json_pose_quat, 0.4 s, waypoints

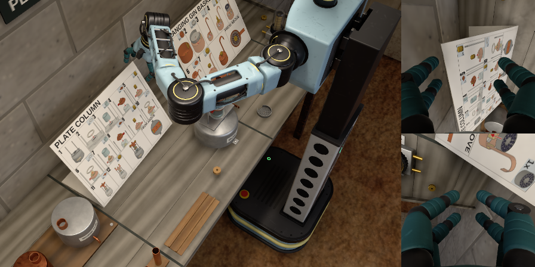R 470 -350 241, 32 -9 -94, 87 41 26, 22, tips 19 -19 131, 19 19 131, -19 19 131, -19 -19 131. L 511 304 303, 34 6 -94, -94 2 -34, 79, tips 19 48 131, 19 -47 131, -19 -48 131, -19 48 131. Base. Camera -223 1038 1358, 32 -48 -82, -83 -56 0
{"right": {"position": [0.470, -0.350, 0.241], "rotation": [0.160, 0.539, 0.825, 0.052], "gripper": 0.022, "thumb": [0.019, -0.019, 0.131], "index": [0.019, 0.019, 0.131], "middle": [-0.019, 0.019, 0.131], "ring": [-0.019, -0.019, 0.131]}, "left": {"position": [0.511, 0.304, 0.303], "rotation": [0.145, -0.694, 0.698, -0.102], "gripper": 0.079, "thumb": [0.019, 0.048, 0.131], "index": [0.019, -0.047, 0.131], "middle": [-0.019, -0.048, 0.131], "ring": [-0.019, 0.048, 0.131]}, "base": [0.000, 0.000, 0.000]}

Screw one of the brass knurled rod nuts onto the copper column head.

{"right": {"position": [0.457, -0.402, 0.181], "rotation": [0.142, 0.363, 0.921, 0.001]}, "left": {"position": [0.512, 0.304, 0.303], "rotation": [0.144, -0.694, 0.698, -0.101], "index": [0.019, -0.048, 0.131]}}
